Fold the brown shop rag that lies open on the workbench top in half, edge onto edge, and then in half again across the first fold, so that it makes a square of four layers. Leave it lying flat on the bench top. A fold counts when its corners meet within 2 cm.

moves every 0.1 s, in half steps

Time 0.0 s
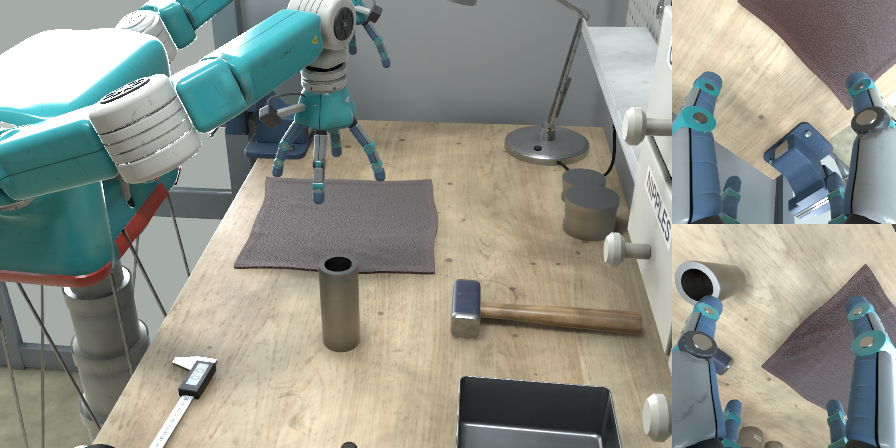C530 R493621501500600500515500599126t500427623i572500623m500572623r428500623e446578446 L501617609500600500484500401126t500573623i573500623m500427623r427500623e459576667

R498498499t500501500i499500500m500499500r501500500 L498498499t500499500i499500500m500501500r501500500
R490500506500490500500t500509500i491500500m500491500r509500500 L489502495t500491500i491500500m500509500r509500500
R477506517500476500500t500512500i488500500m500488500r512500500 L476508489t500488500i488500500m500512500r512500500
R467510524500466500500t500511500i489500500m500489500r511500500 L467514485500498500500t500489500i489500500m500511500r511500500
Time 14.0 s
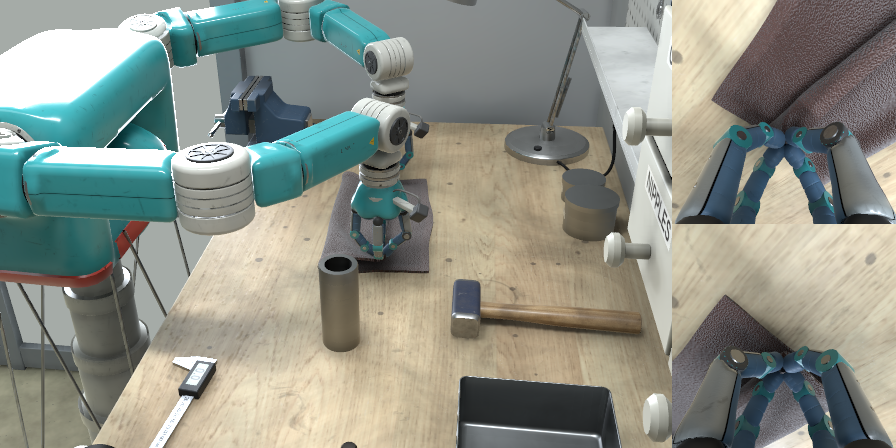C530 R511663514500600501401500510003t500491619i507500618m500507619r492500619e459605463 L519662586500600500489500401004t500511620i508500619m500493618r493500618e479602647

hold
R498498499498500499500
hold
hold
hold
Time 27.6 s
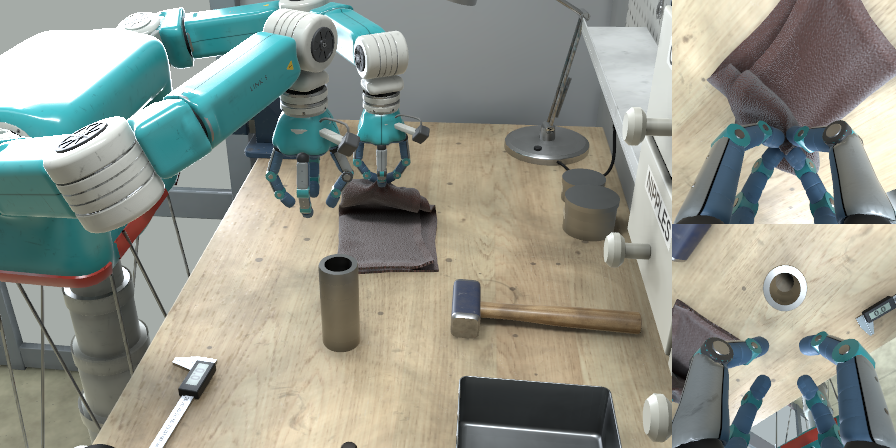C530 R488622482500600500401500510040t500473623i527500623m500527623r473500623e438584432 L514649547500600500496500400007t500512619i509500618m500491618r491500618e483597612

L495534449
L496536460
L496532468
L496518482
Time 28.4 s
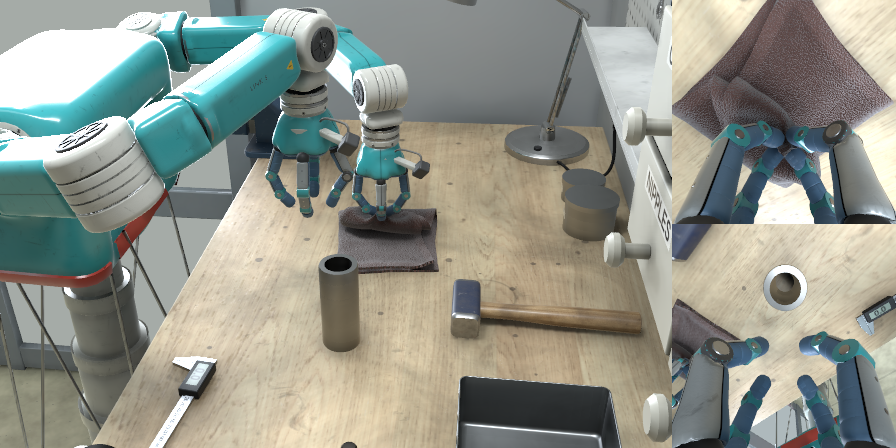C530 R488621483500600500401500510040t500473623i527500623m500527623r473500623e438584432 L513657537500600500496500400007t500512619i509500618m500491618r491500618e482602602

L497502489
L498506477
L497508472
L496506476
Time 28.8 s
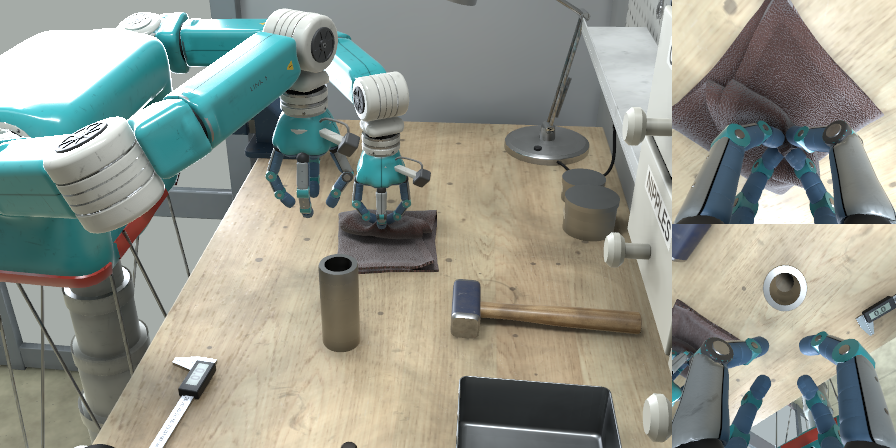C530 R488622482500600500401500510040t500473623i527500623m500527623r473500623e438584432 L513659533500600500496500400007t500512619i509500618m500491618r491500618e481603598

L497506481
L498504485i474500479
L497500489t500487492i482500488m500518488r517500488
L499496496t500502500i501500500m500499500r499500500
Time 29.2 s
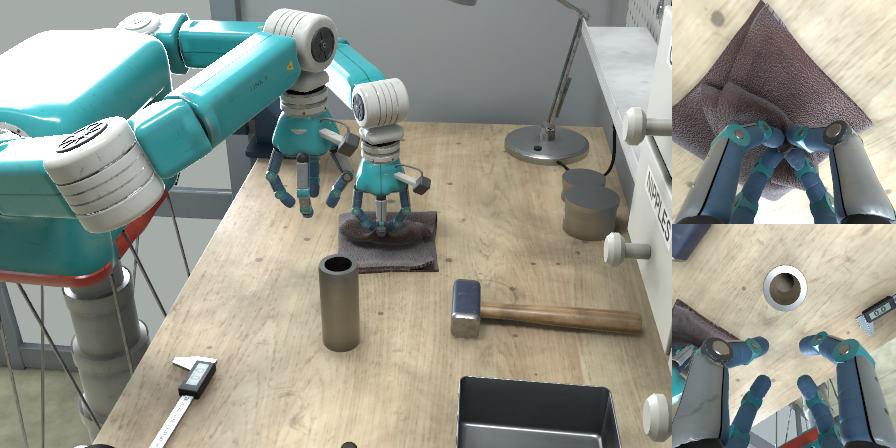C530 R488622482500600500401500510040t500473623i527500623m500527623r473500623e438584432 L513660529500600500496500400008t500512620i509500618m500491618r491500618e480604594

L499496498t500513503i516500505m500484505r484500505
L499496498t500515503i518500505m500481505r481500505
Lt500515503i519500504m500481504r480500504
L496494499t500506502i509500502m500491502r491500502
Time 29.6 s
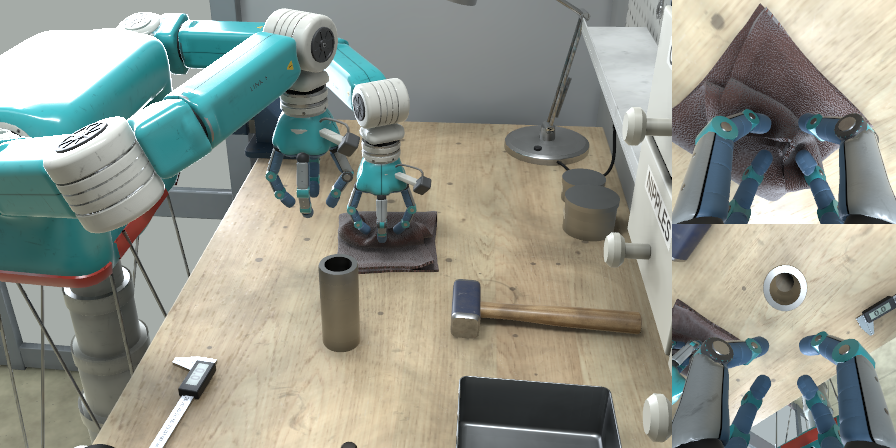C530 R488622483500600500401500510040t500473623i527500623m500527623r473500623e438584432 L513660529500600500496500400041t500528623i527500623m500473623r473500623e479604593

L496494499t500501500i503500500m500498500r498500500
L499494496t500498500i499500500m500501500
L497496487498500499500
L496494476497500497500r501500500
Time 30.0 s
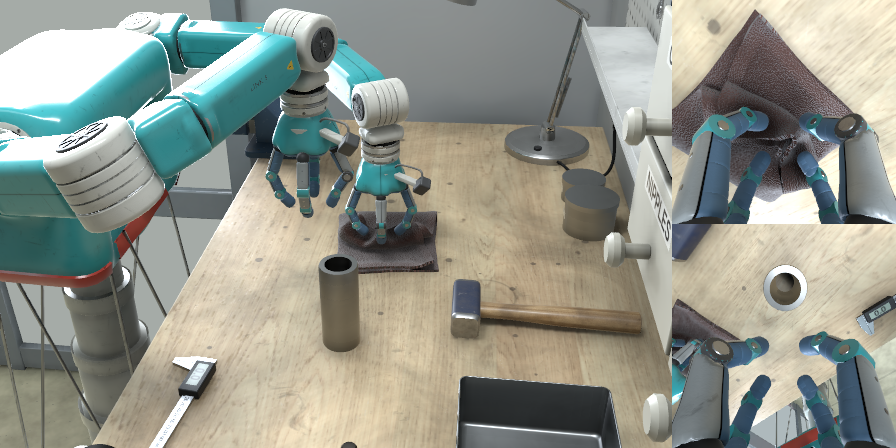C530 R488622483500600500401500510040t500473623i527500623m500527623r473500623e438584432 L513660527500600499496499400040t500527623i527500623m500473623r473500623e479604592

L498492470495500495500
L497492466495500497500
L497492464493500496500
L495490464493500496500
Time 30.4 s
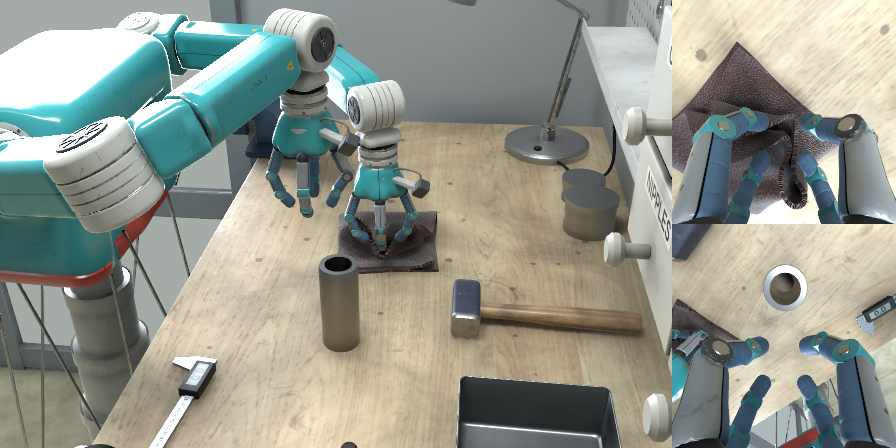C530 R488622483500600500401500510040t500473623i527500623m500527623r473500623e438584432 L512659520503600495496495400040t500527623i527500623m500473623r473500623e477604587

L495476472495500495500
L498460483495500495500
L505452495495500495500
L514452502495500495500
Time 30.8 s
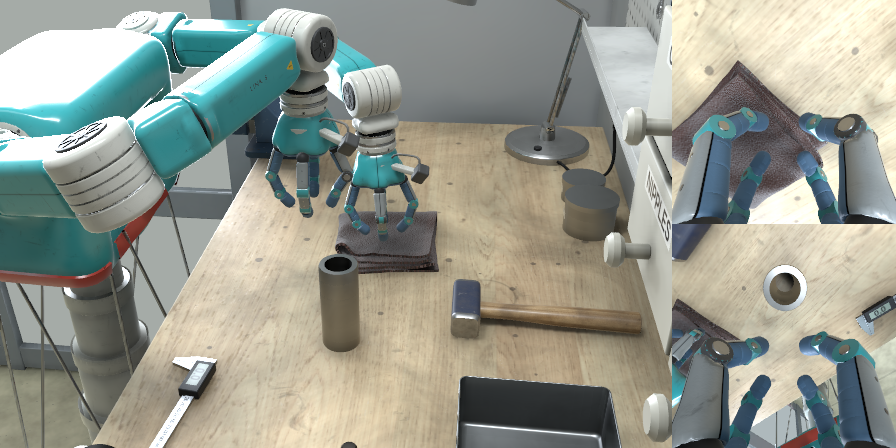C530 R488621483500600500401500510040t500473623i527500623m500527623r473500623e438584432 L513651516507599491495491400040t500527623i527500623m500473623r473500623e475600584

L524460504495500495500
L531470508495500495500
L534478511495500495500
L534482511494500492500
